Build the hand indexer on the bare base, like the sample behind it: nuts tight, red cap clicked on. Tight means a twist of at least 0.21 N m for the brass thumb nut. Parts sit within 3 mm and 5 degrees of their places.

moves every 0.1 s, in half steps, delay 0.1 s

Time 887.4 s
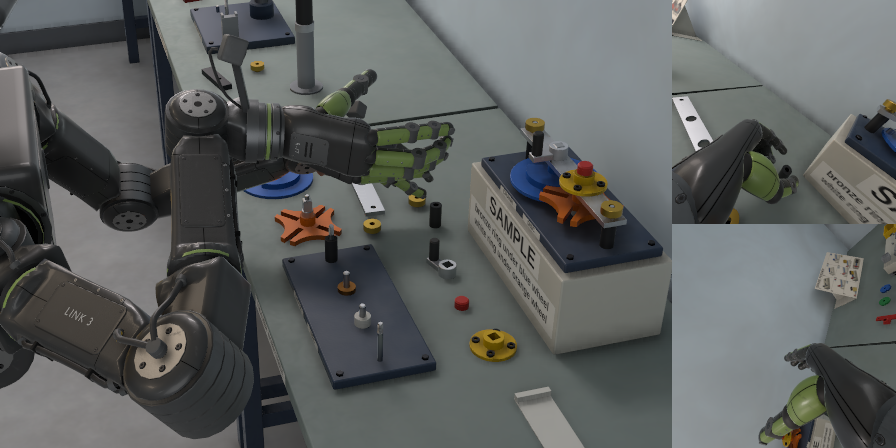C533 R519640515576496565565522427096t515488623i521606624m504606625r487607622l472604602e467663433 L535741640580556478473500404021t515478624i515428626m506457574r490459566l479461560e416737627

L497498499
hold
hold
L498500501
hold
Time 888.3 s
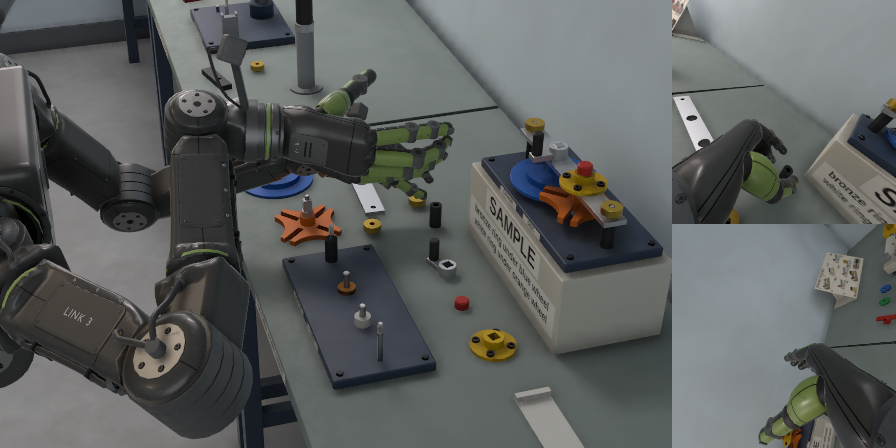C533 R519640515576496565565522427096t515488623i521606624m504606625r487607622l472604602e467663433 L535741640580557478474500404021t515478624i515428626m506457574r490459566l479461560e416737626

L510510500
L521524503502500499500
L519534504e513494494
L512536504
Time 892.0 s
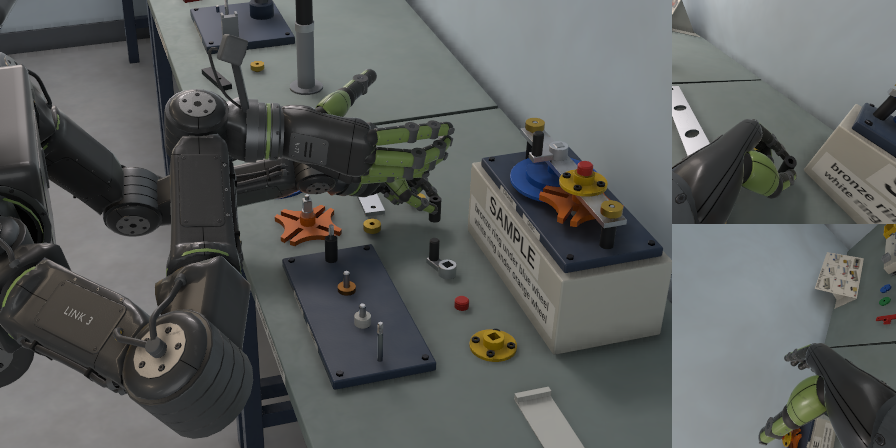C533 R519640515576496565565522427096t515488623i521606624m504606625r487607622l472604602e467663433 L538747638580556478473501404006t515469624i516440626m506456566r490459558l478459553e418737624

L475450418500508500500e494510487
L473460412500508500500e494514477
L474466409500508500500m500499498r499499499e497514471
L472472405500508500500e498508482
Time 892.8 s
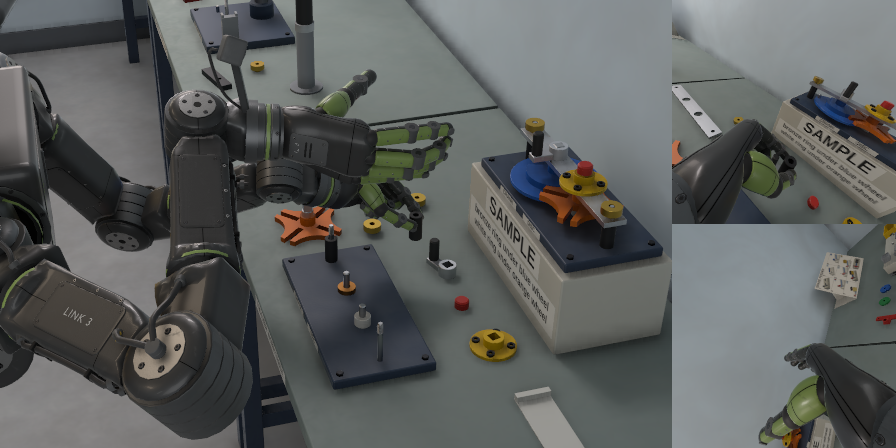C533 R519640515576496565565522427096t515488623i521606624m504606625r487607622l472604602e467663433 L526731596577556469462501408006t515469624i516440626m506455563r490458556l478459551e417740617

L473486404500508500500e522488500
L472488405500508500500e524490489
L472490405498508501500e519498470
L472492405498508501500e514506454
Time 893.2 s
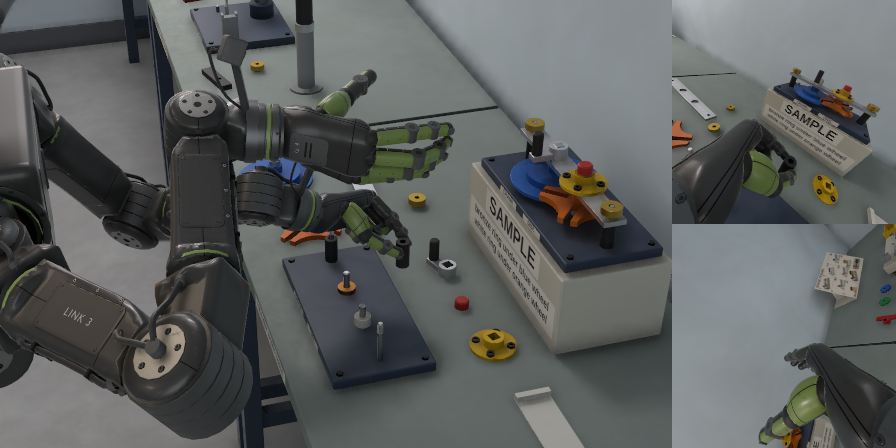C533 R519640515576496565565522427096t515488623i521606624m504606625r487607622l472604602e467663433 L520729574575556465457501410006t515469624i516440626m506455563r490458556l478459551e422738614

L471494404500510500500e510508447
L472496405500510500500e509506446
L475498420500508500500e506504452
L481506443e502504464
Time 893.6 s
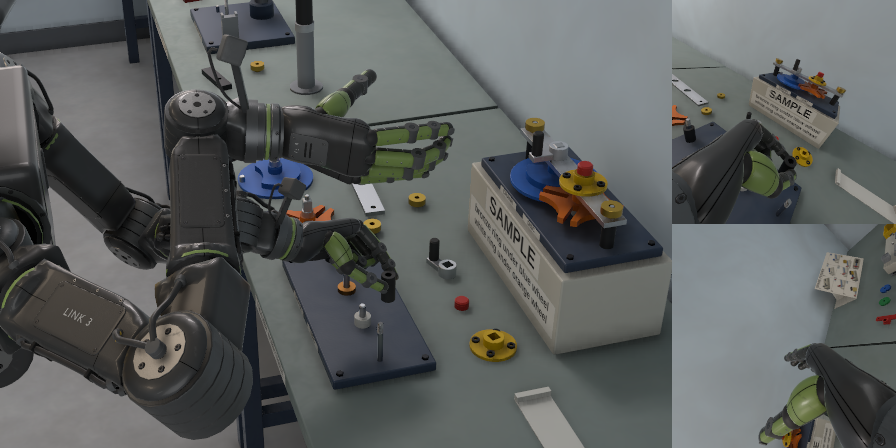C533 R519640514576496565565522427096t515488623i521606624m504606625r487607622l472604602e468663434 L515728556573556460451501413006t515469624i516440626m506455563r490458556l478459551e424740605

L489508466
L494504487500502500500
hold
hold
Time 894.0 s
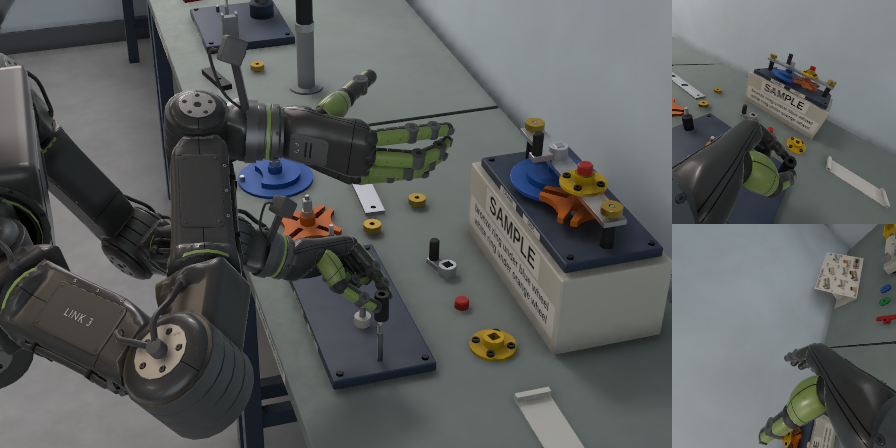C533 R519640515576496565565522427096t515488623i521606624m504606625r487607622l472604602e468663434 L513730549572556459450501413006t515469624i516440626m506455563r490458556l478459551e424740600

hold
L498502501
L497506502
L497508502
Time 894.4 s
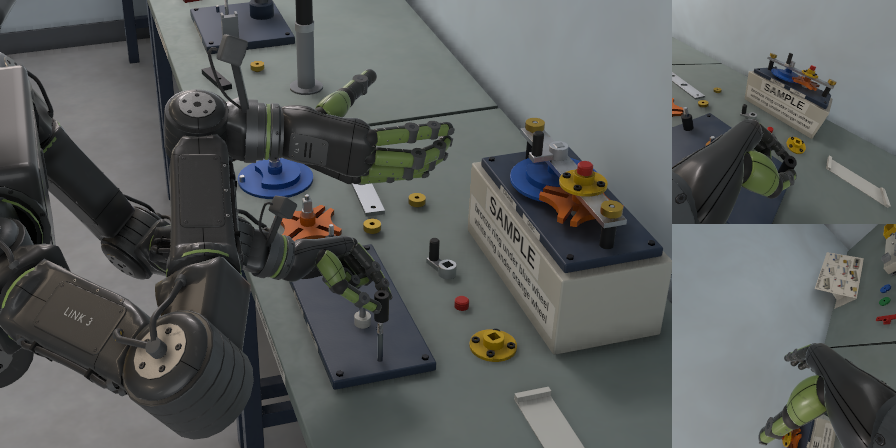C533 R519640515576496565565522427096t515488623i521606624m504606625r487607622l472604602e468663434 L513731549572556459450501414006t515469624i516440626m506455563r490458556l478459551e424740600

L497508502
L497508502501500502500
L497508502
L498508501
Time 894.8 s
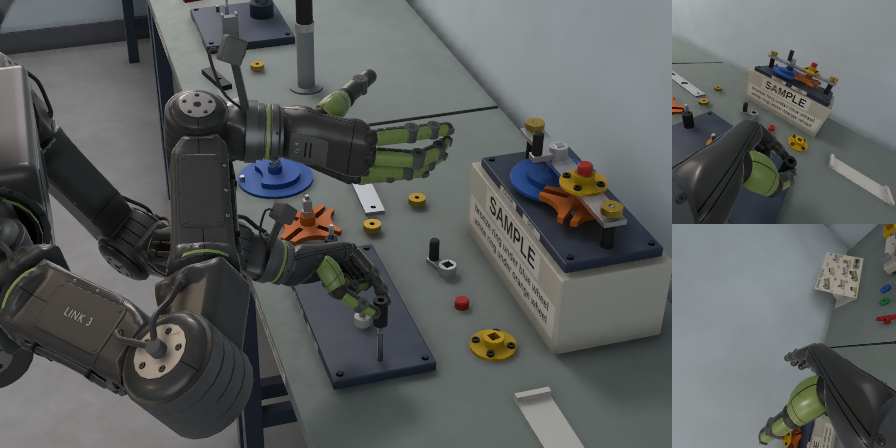C533 R519640515576496565565522427096t515488623i521606624m504606625r487607622l472604602e468663434 L513733549571557459450501414006t515469624i516440626m506455563r490458556l478459551e422741600

L498508501
L497508502
L497508502
L498510501
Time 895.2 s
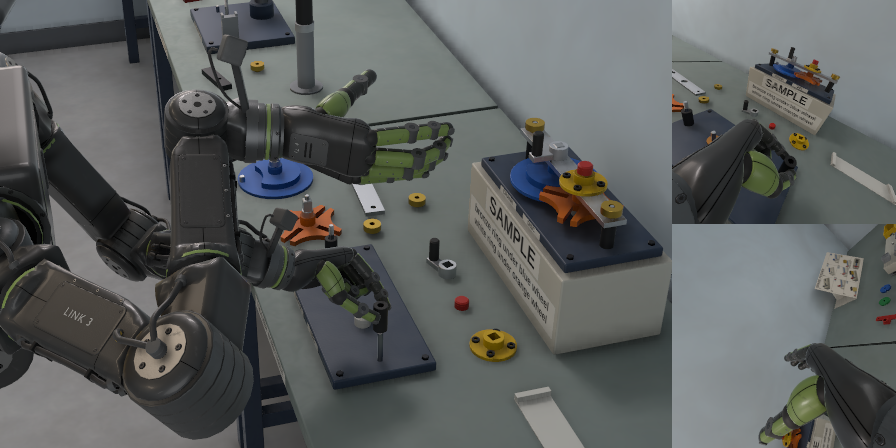C533 R519640515576496565565522427096t515488623i521606624m504606625r487607622l472604602e468663434 L513735549571557459450501414006t515469624i516440626m506455563r490458556l478459551e421742601

L498510501
L497508502
L497508502
L498508501
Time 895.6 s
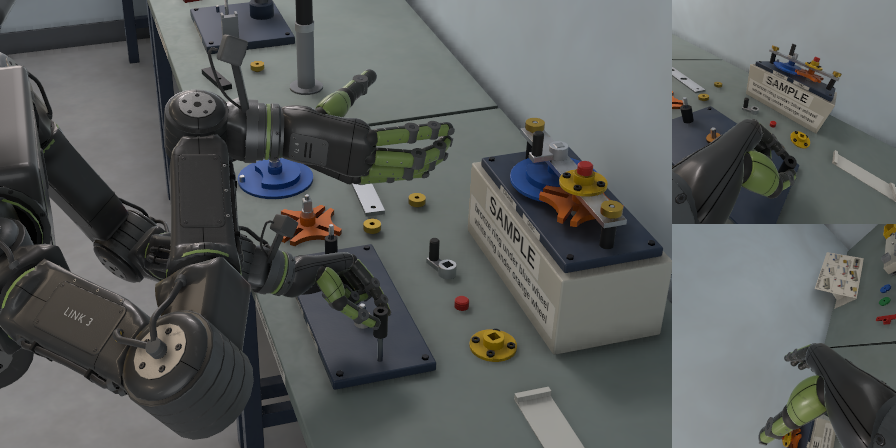C533 R519640515576496565565522427096t515488623i521606624m504606625r487607622l472604602e468663434 L513738549571557459450501414006t515469624i516440626m506455563r490458556l478459551e420742601

L498508501e501500504
L498508501e500500507
L498508501
L498508501
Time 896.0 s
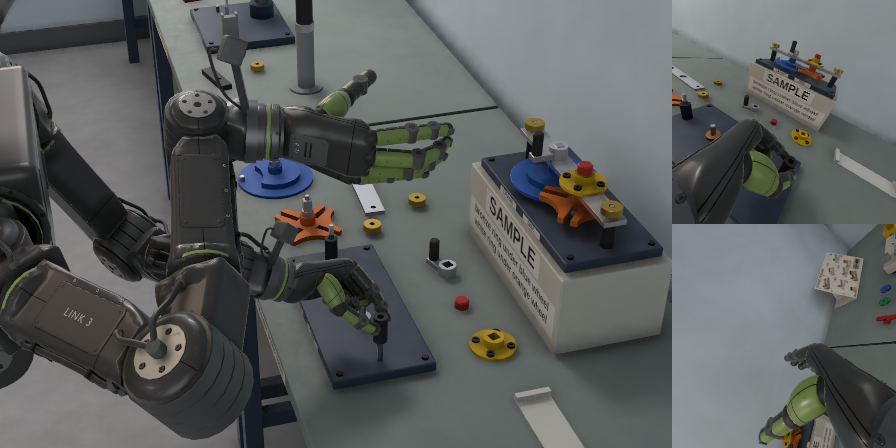C533 R519640515576496565565522427096t515488623i521606624m504606625r487607622l472604602e468663434 L513740549571557459450501414006t515469624i516440626m506455563r490458556l478459551e420743602

L497510502
L497508502
L498508501
L498508501
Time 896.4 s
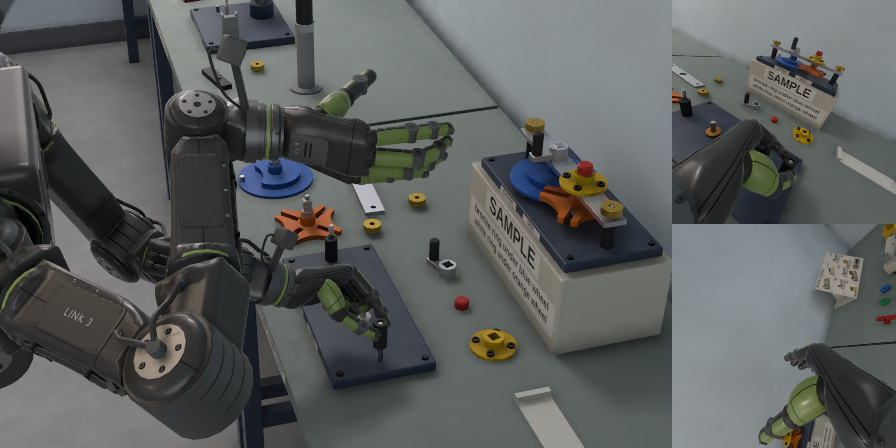C533 R519640515576496565565522427096t515488623i521606624m504606625r487607622l472604602e468663434 L513743549571557459450501414006t515469624i516440626m506455563r490458556l478459551e419743602

L498508501
L498510501
L497510502
L497508502
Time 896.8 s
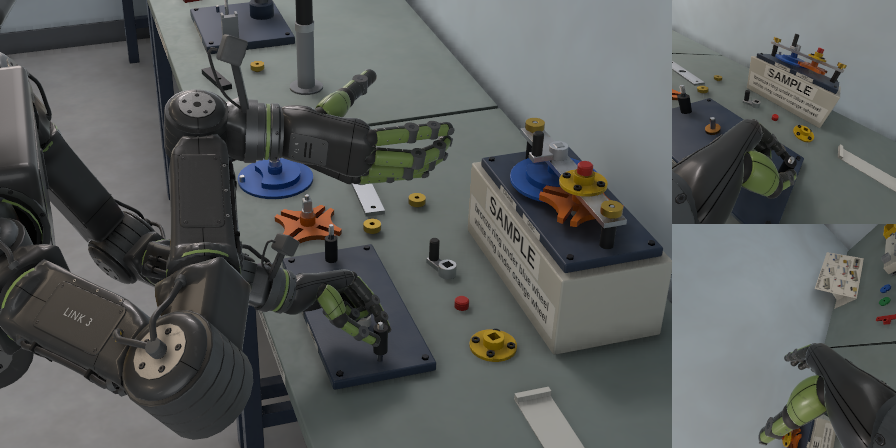C533 R519640515576496565565522427096t515488623i521606624m504606625r487607622l472604602e468663434 L513745549571557459450501414006t515469624i516440626m506455563r490458556l478459551e418744602

L498508501
L498508501
L498508501
L498508501
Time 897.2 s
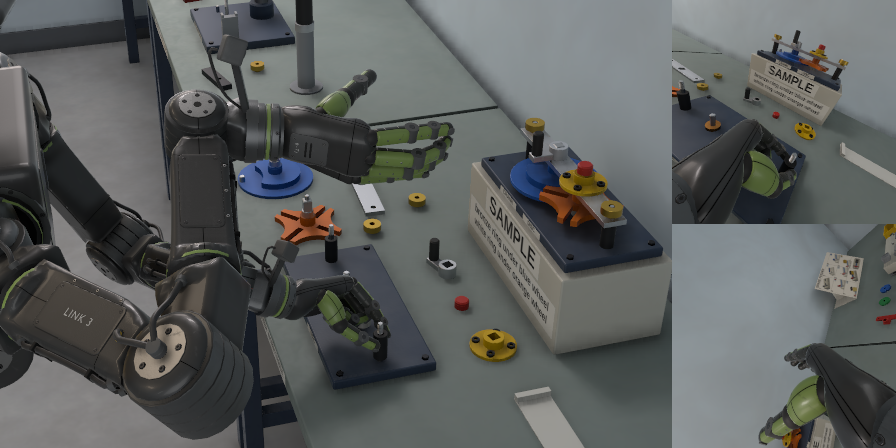C533 R519640515576496565565522427096t515488623i521606624m504606625r487607622l472604602e468663434 L513748549571557459450501414006t515469624i516440626m506455563r490458556l478459551e417744602

L498510501
L497506502
L497502502
hold
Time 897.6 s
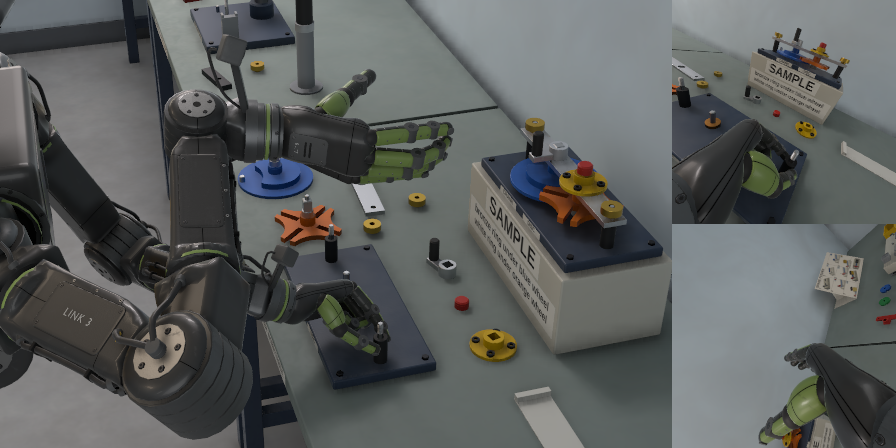C533 R519640515576496565565522427096t515488623i521606624m504606625r487607622l472604602e468663434 L513749549571557459450501414006t516469624i516440625m506455563r490458556l478459551e416744602

L498502501
hold
Lt501493498i501507498
L498500501t500501500i500501500
L498498501t500502500i500498500
Lt500504500i500496500
L497496499t499506500i499491500m500500502r500501502l500500502
Lt499506500m500503504r500501504l500501504
Lt499502500m500500505l500501503
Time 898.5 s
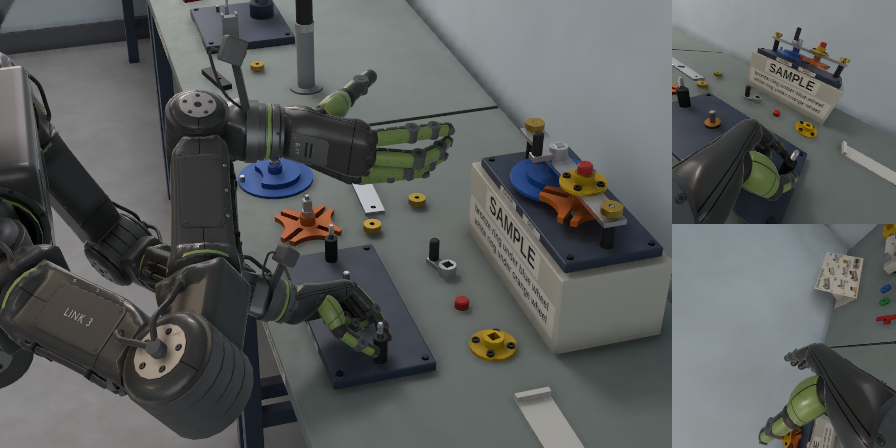C533 R519640515576496565565522427096t515488623i521606624m504606625r487607622l472604602e468663434 L513749549571557459450501414013t516474624i516436626m506455563r490458557l478459552e416744602

Lm500502506r500501506l501503504
Lm500500507l501501503
L498478501r500501505l501501504e511494505
L498446501m500499504r500500502l501500502e521488503
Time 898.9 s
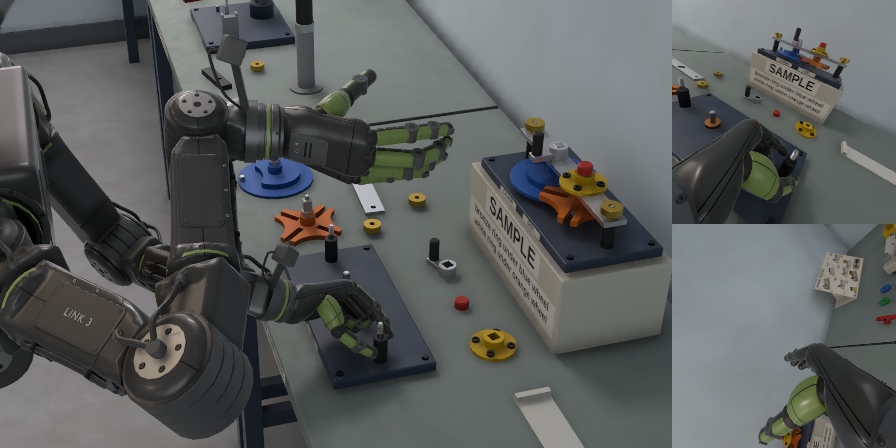C533 R519640515576496565565522427096t515488623i521606624m504606625r487607622l472604602e468663434 L513748549571557459450501414017t515476624i515430626m506457571r490460564l478461557e417744602

L491434523500496500500r500500502l500500502e517490508
L478448556501490502500l500500501e500496524
L468466585503486505500e485502539
L464478597502484506500e477502545
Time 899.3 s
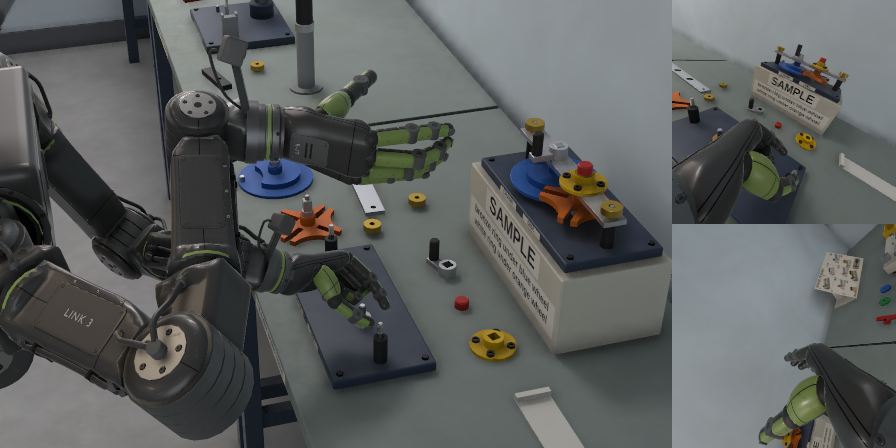C533 R519640514576496565565522427096t515488623i521606624m504606625r487607622l472604602e468663434 L510737557573558463454501411017t515476624i515430626m507457574r490460566l478461560e418743607

L464486600502482506500e474502547
L464490600502482506500e472500548
L464490600502482506500e469498547
L464492600502482506500e468496549
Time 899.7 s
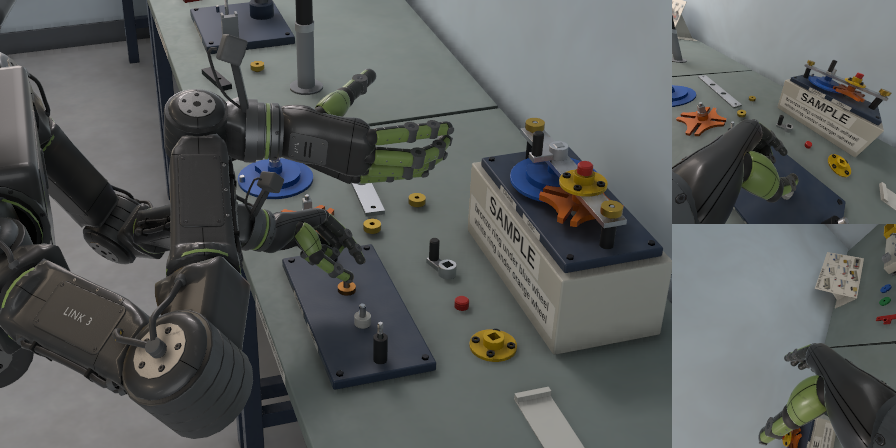C533 R519640515575496565565522427096t515488623i521606624m504606625r487607622l472604602e467663434 L502734580574562474466501406017t515476624i515430626m507457574r490460566l478461560e411743618

L463494598502482506500e466494550
L466494599502482503500e463492549
L466494599501482504500e461488549
L464496600502482506500e461486549
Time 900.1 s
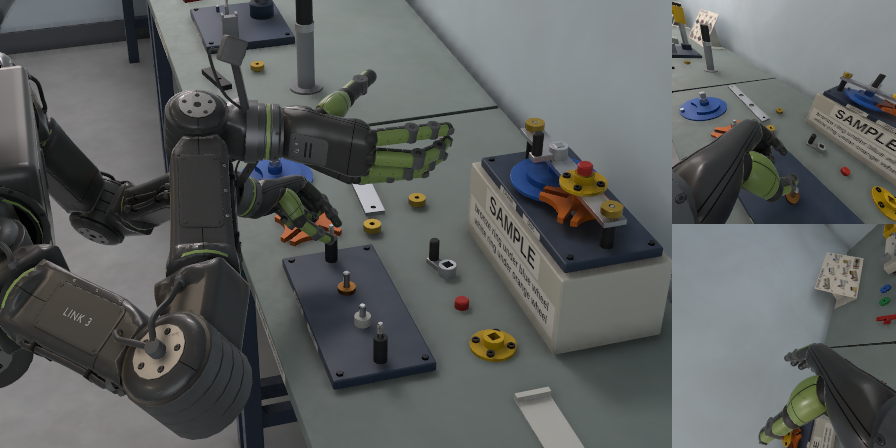C533 R519640515576496565565522427096t515488623i521606624m504606625r487607622l472604602e467663433 L495733602574565484479500402017t515476624i515430626m507457574r490460566l478461560e403741629

L464498600502482506500e459484547
L464498600502482506500e458482545
L464498600500482507500e457480544
L466498599499482506500e456478542
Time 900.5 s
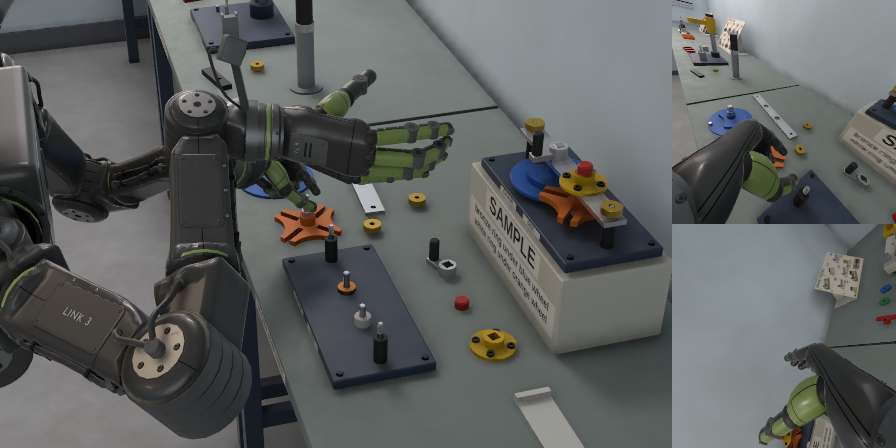C533 R519640515575496565565522427096t515488623i521606624m504606625r487607622l472604602e467663433 L487733625572569495492500400017t515476624i515430626m507457574r490460566l478461560e393737639

L466498599501482504500e457476539
L463500598502484506500e454474536
L463502598500484507500e457474532
L466502599499482506500e460472530
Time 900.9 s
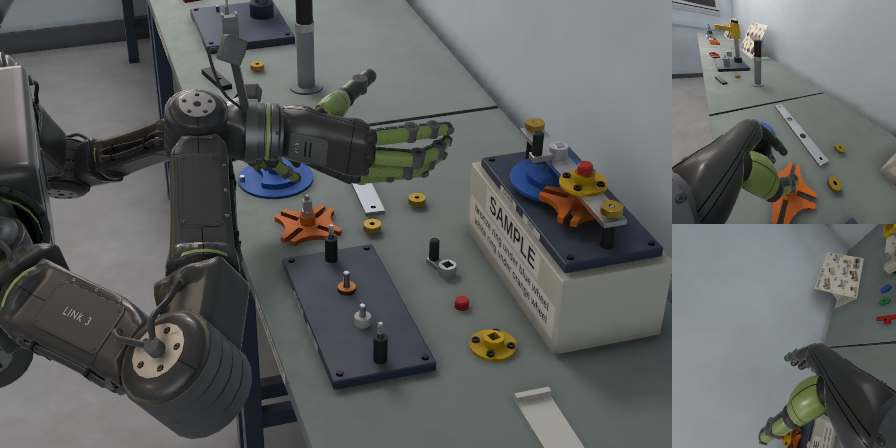C533 R519640515575496565565522427096t515488623i521606624m504606625r487607622l472604602e467663433 L480734647569572503505500400017t515476624i515430626m507457574r490460566l478461560e383731648

L466504599499482506500e462472526
L464506597499482506500e464474522
L468510587499484506500e471478518
L474510571501486504500e477484513
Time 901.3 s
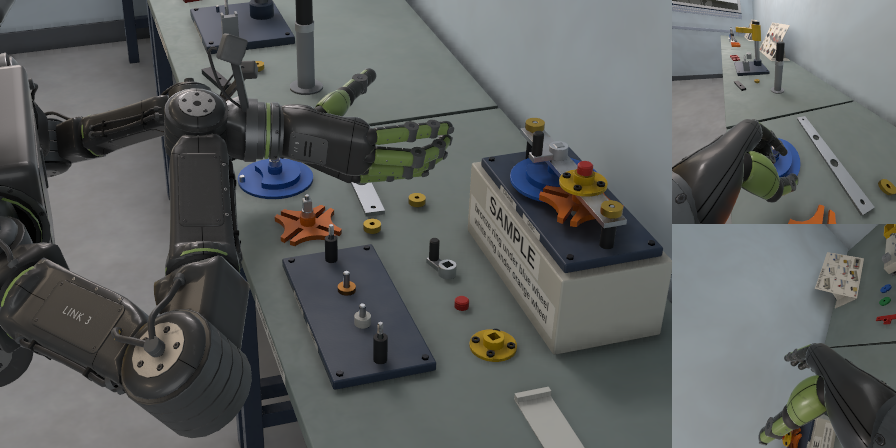C533 R519640515575496565565522427096t515488623i521606624m504606625r487607622l472604602e467663433 L472736669564576511518499402017t515476624i515430626m507457574r490460566l478461560e375726653

L482506548501490502500e486490507
L492502520
hold
L498498497
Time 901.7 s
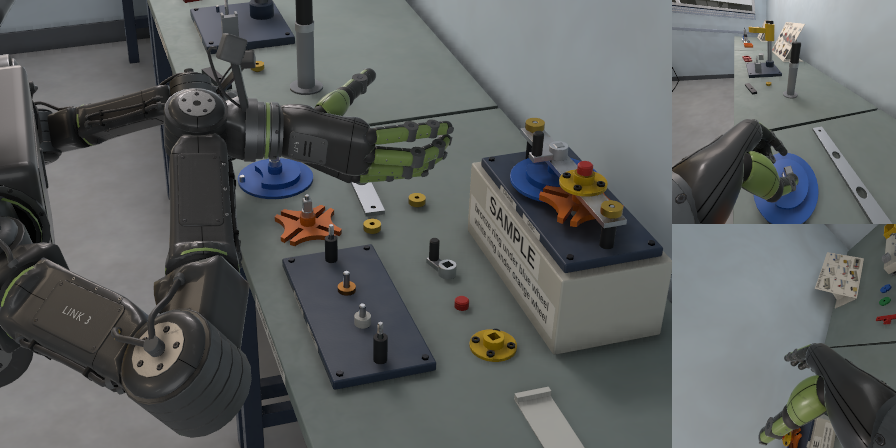C533 R519640515576496565565522427096t515488623i521606624m504606625r487607622l472604602e467663434 L470738678563576515523500403017t515476624i515430626m507457574r490460566l478461560e373724654

hold
L500508500501500502500
L506526505499500503500
L506538505
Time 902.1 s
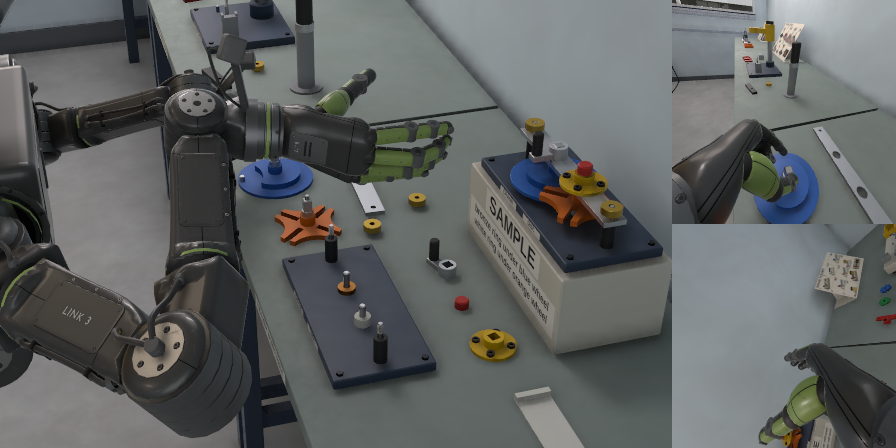C533 R519640515576496565565522427096t515488623i521606624m504606625r487607622l472604602e468663434 L470740678562577515523500403017t515476624i515430626m507457574r490460566l478461560e373725653

L502540503
L498530501
L497512499
hold
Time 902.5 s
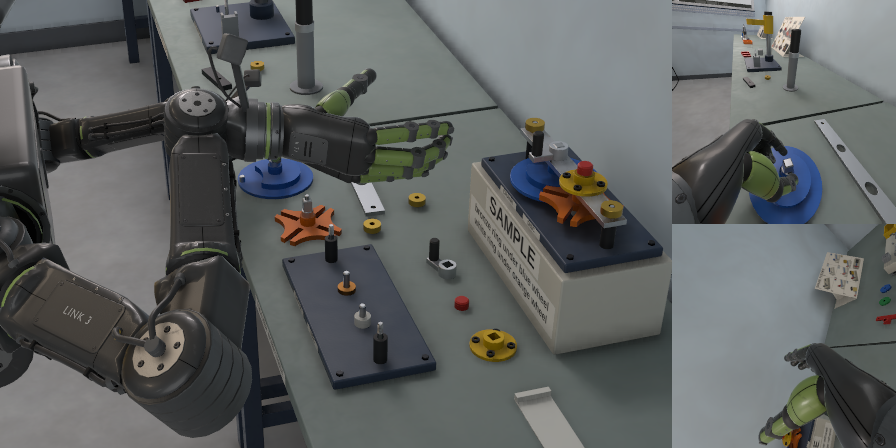C533 R519640515576496565565522427096t515488623i521606624m504606625r487607622l472604602e468663434 L471748679562577515523500403017t515476624i515430626m507457574r490460566l478461560e372727651

L499498498
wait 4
L499496498
hold
L499498498
hold
Lt500496500i501507499
hold
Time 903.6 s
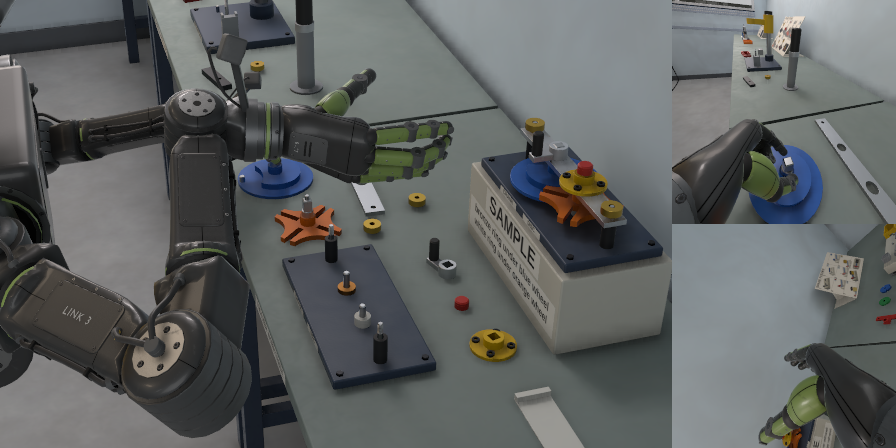C533 R519640515576496565565522427096t515488623i521606624m504606625r487607622l472604602e468663434 L471748679562577515523500403017t515476624i515430626m507457574r490460566l478461560e372727651

Lt500496500i500506500
Lt500496500i500504500
Lt500496500i500504500
Li501505500
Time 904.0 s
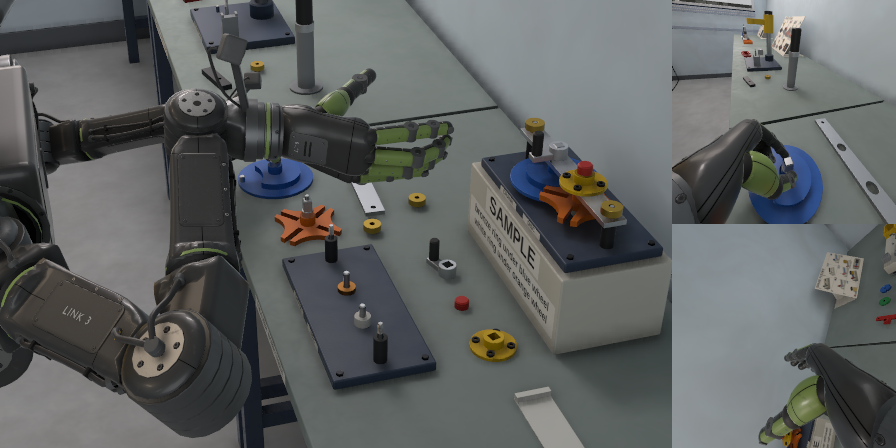C533 R519640515576496565565522427096t515488623i521606624m504606625r487607622l472604602e467663434 L471748679562577515523500403008t515471624i515438625m507457574r490460566l478461560e372727651

Lt500496500i501505500
Lt500496500i499500500
Lt500496500i500499499
Lt499500500i500503499
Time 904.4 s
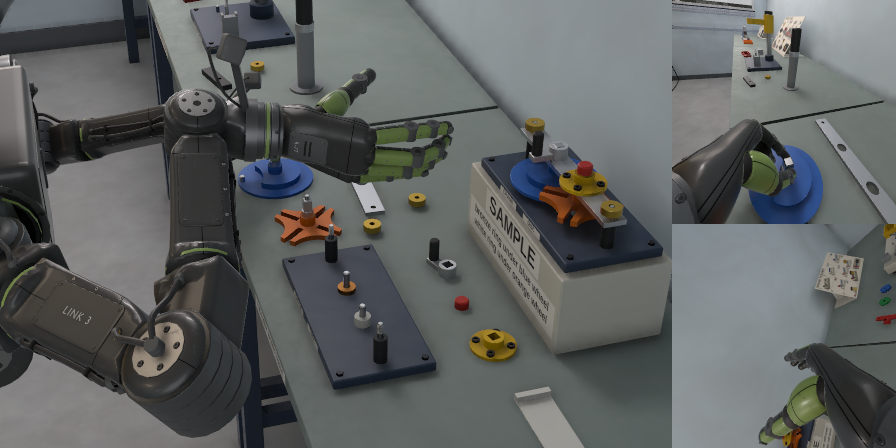C533 R519640515576496565565522427096t515488623i521606624m504606625r487607622l472604602e468663434 L471748679562577515523500403004t515467624i516440626m507456574r490460566l478461560e372727651

Lt500491497i502513496m500500499r500500498l501500499
Lt502482493i504522492m500500497r500500497l501500497
Lt503476490i505526489
Lm500500497r500500497l501500497
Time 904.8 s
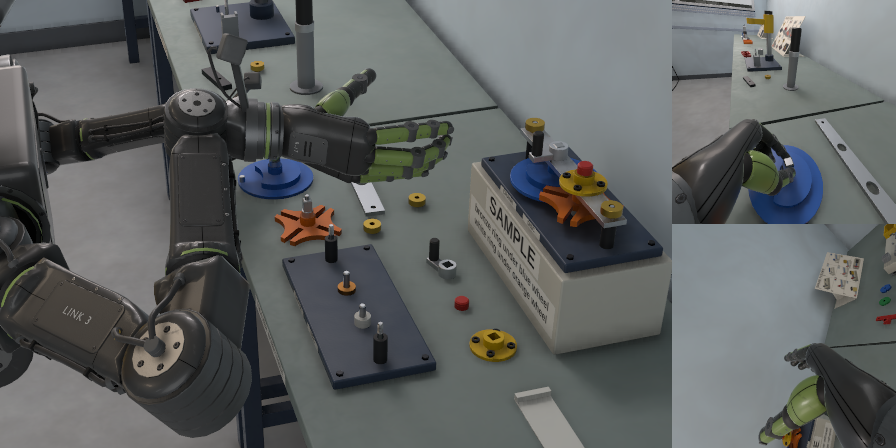C533 R519640515576496565565522427096t515488623i521606624m504606625r487607622l472604602e468663434 L471748679562577515523500403001t516465624i518442625m507456572r490460564l479461557e372727651

Lm500500497r500500497l501499497
Lm500500497
Lm500500497r500500497l500500498
L498492497m500500497l500500498
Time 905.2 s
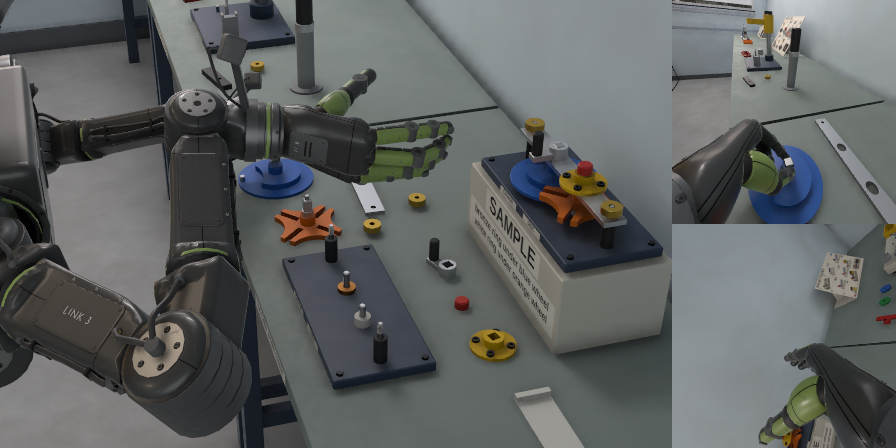C533 R519640515576496565565522427096t515488623i521606624m504606625r487607622l472604602e467663434 L471748679562577515523500403001t515465624i516442625m507456568r490460561l479460554e372727651

L500470493500506500500m500500497r500499497l500500498e500484514
L504442488500514500500e499472523
L507428476502524499500m500500497r500499498l500499499e497468524
L512426460502530499500e497468524
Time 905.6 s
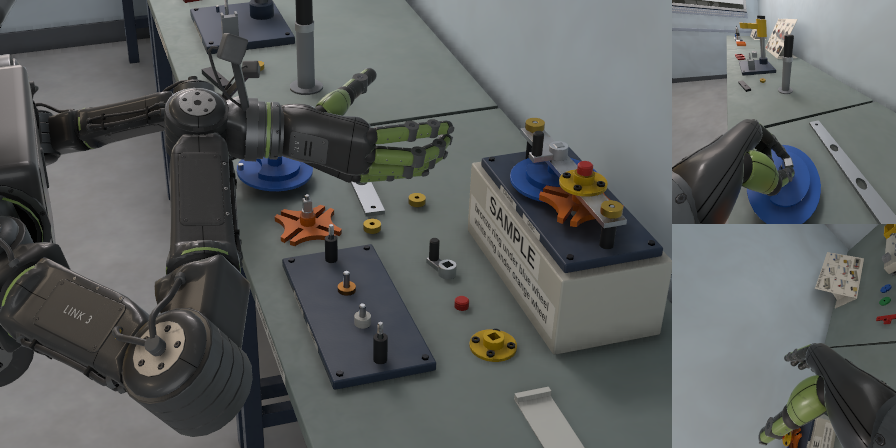C533 R519640515576496565565522427096t515488623i521606624m504606625r487607622l472604602e467663433 L472738676563577508513500401001t514465624i516442625m507456565r490459558l479460552e372723655

L514432449500534500500e503470522
L518438444500536500500m500499499r500499499l500499499e508474519
L522446437500536500500e513480515
L524452433500534500500e521484513
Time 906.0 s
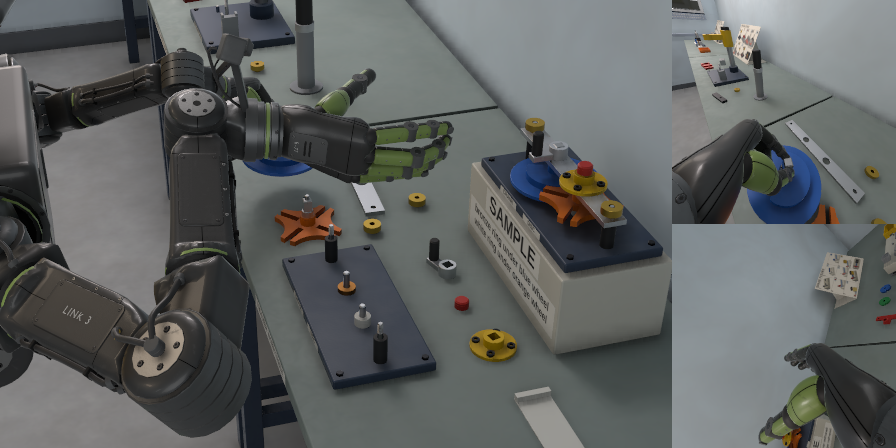C533 R519640515576496565565522427096t515488623i521606624m504606625r487607622l472604602e467663433 L476726664562578492487500401001t514465624i516442625m507455563r490458557l478459551e374717659

L525460430500536500500t506477491r500499499e524488510
L526466429500536500500e529492507
L527472426499536498500e528498502
L526474424499536498500e535502498
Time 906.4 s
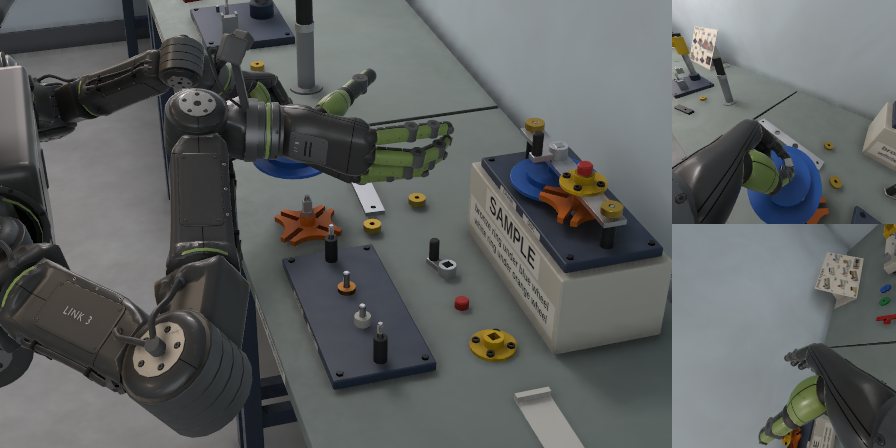C533 R519640515576496565565522427096t515488623i521606624m504606625r487607622l472604602e467663434 L482719647558578476461500408001t514465624i516442625m507455563r490458556l478459551e380716660

L527478423500534500500e541504496
L527482423500534500500
L530488424499536498500
L529492422499536498500
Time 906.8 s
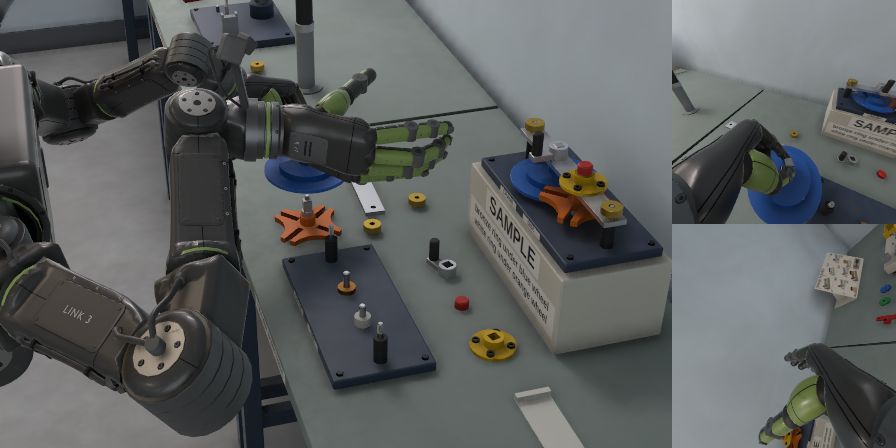C533 R519640515576496565565522427096t515488623i521606624m504606625r487607622l472604602e467663433 L489716630549578461438500422001t515465624i516442625m507455563r490458556l478459551e389717659

L527494423500536500500
L527498423500536500500
L529504422499534498500
L529508422499534498500
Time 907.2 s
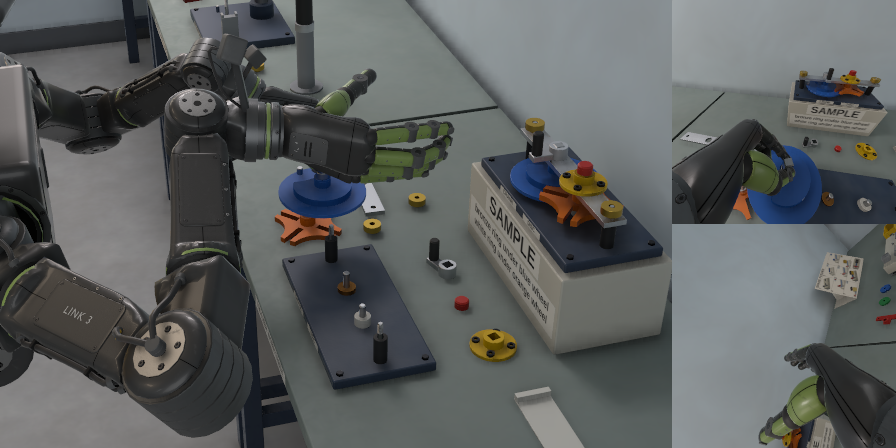C533 R519640515576496565564522427096t515488623i521606624m504606625r487607622l472604602e467663433 L495717612537578449419500441001t515465624i516442625m507455563r490458556l478459551e400720654

L529514425500536500500
L528520428500536500500
L526532431499534498500
L523542441499530498500
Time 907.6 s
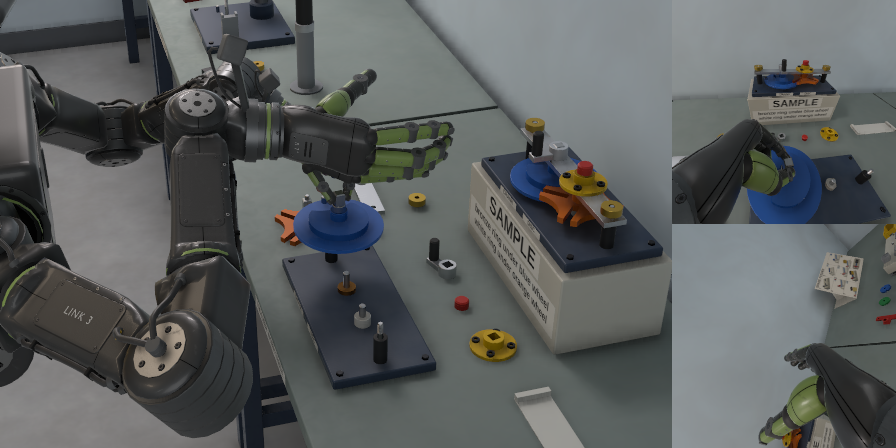C533 R519640515576496565564522427096t515488623i521606624m504606625r487607622l472604602e467663433 L501721597524578442407500462001t515465624i516442625m507455563r490458556l478459551e407722650

L511550466500518500500
L502550492500506500500
L497532502
L497508502
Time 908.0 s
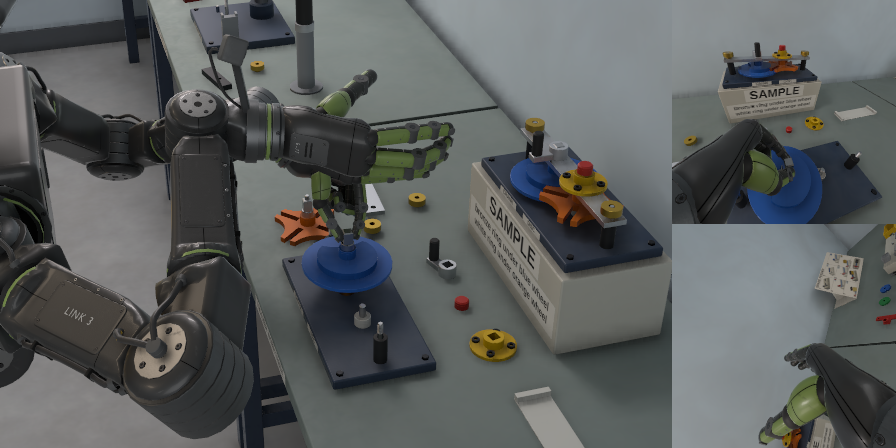C533 R519640515576496565565522427096t515488623i521606624m504606625r487607622l472604602e467663433 L503733590517578440404500474001t515465624i516442625m507455563r490458556l478459551e408726646

hold
hold
hold
L494500502497494499500
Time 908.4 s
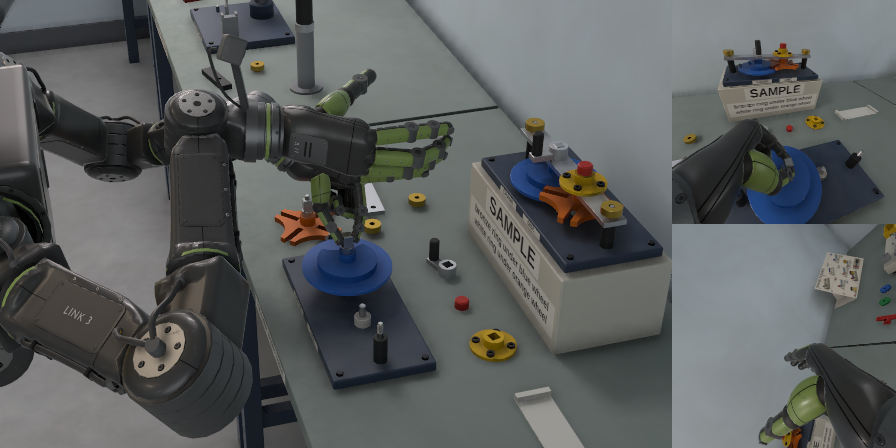C533 R519640515576496565565522427096t515488623i521606624m504606625r487607622l472604602e467663433 L503733590517578440404500473001t515465624i516442625m507455563r490458556l478459551e408726646

L492502503496490498500
L494504502
L496506501499496498500
L498508501
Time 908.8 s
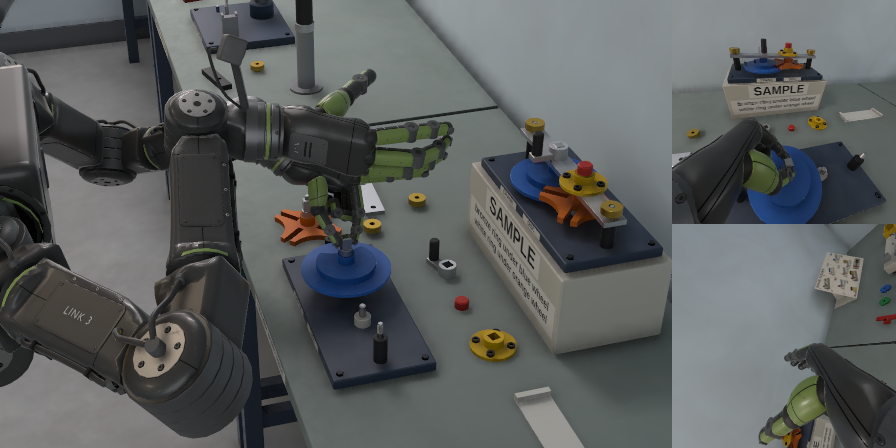C533 R519640515576496565565522427096t515488623i521606624m504606625r487607622l472604602e467663433 L502735591521577439405501468001t515465624i516442625m507455563r490458556l478459551e405728645

L498506501
L497506499
L497506499
L498506501
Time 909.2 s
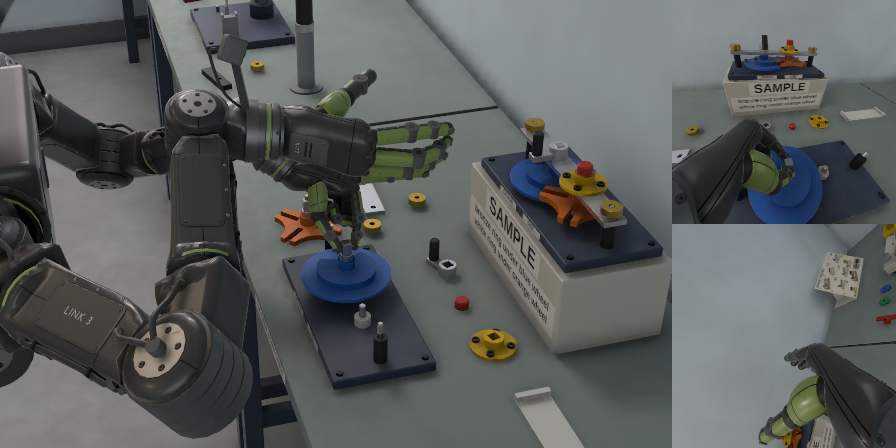C533 R519640515576496565565522427096t515488623i521606624m504606625r487607622l472604602e467663433 L502737590521577439405501468001t515465624i516442625m507455563r490458556l478459551e404729644

L498506501
L498506501
L498506501
L496506501
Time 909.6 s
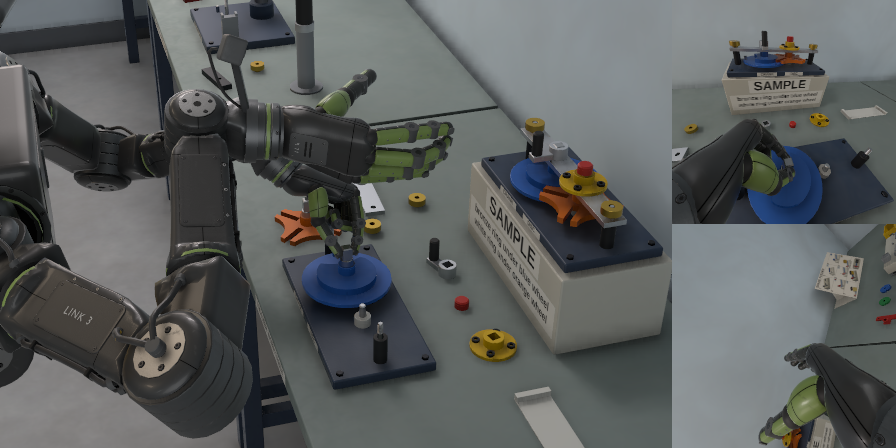C533 R519640515576496565565522427096t515488623i521606624m504606625r487607622l472604602e467663433 L502739591521577439405501468001t515465624i516442625m507455563r490458556l478459551e404730644

L496506501
L498506501
L498506501
hold
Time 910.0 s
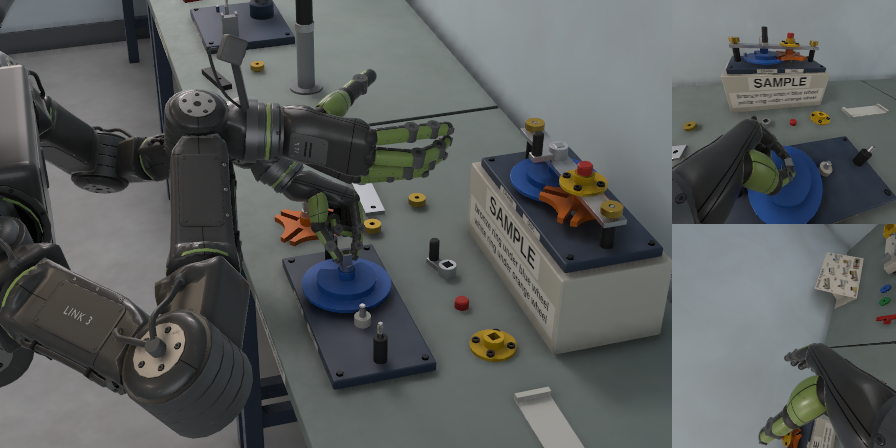C533 R519640515576496565565522427096t515488623i521606624m504606625r487607622l472604602e467663433 L502741591521576439405501468001t515465624i516442625m507455563r490458556l478459551e403730644

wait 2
Lt504482493i503518493
L497498499t501494498i501506498
L497496499t500501500i500499500
Lt500503500i500497500
Lt500505500i499495500
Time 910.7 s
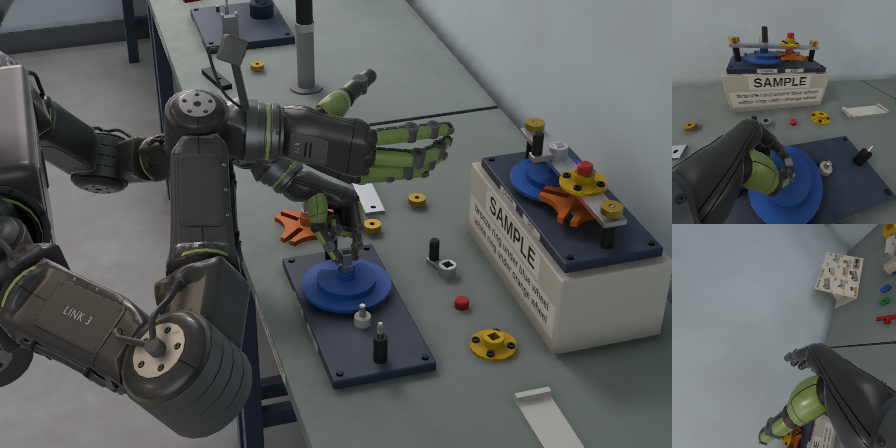C533 R519640515576496565565522427096t515488623i521606624m504606625r487607622l472604602e467663433 L502741591521577439405501468004t515467624i516440626m507455563r490458556l478459551e403730644

Lt500506500i499493499m500502503r500500503l500500503
Lt500504500i499495500m500501504r500501504l500501503
Lm500501508r500500505l501502506
Lr500500504l500501504
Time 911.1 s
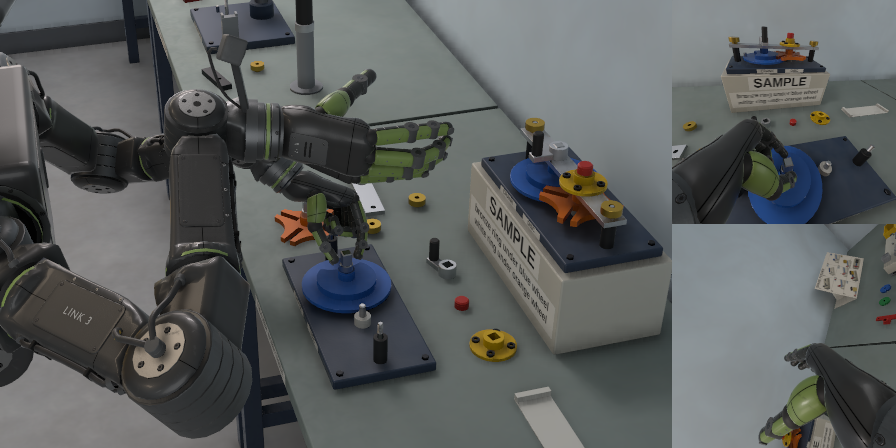C533 R519640515576496565565522427096t515488623i521606624m504606625r487607622l472604602e467663433 L502741591521577439405501468012t515472624i515433625m507457567r490458560l478460554e403730644

Lm499500503r499500504l500500503
Lm499500502l500500502
Lm500500502
Lm500500502r500500501
L498498501m500500502r500501501l501500501
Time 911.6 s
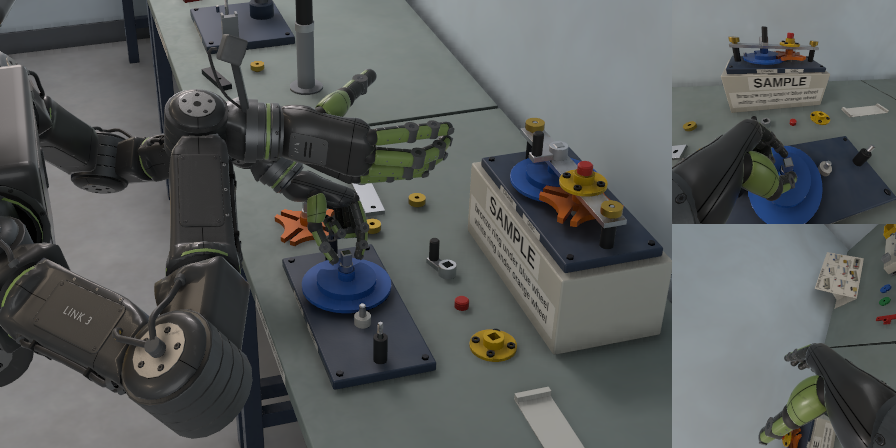C533 R519640515576496565565522427096t515488623i521606624m504606625r487607622l472604602e467663433 L502741591521577439405501468012t515472624i515433626m506457573r490459564l478460559e403730644

hold
Lr500501501
L494484509500496500500t500507501i500494500m500499501r500501501
L489460522497490499500
L479450544496482498500t500506500l500501501e479482529
L467458569493474497500e453482534
